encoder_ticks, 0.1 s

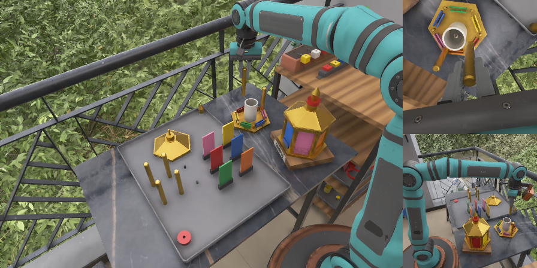R joints -2 7 94 0 79 33, 728 23 941, 0 0 -100, 51 86 0, 15. Camera 5 480 1479, 67 -24 -71, -40 -91 -8
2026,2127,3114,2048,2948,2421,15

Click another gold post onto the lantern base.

2057,2157,3114,2046,2916,2390,0
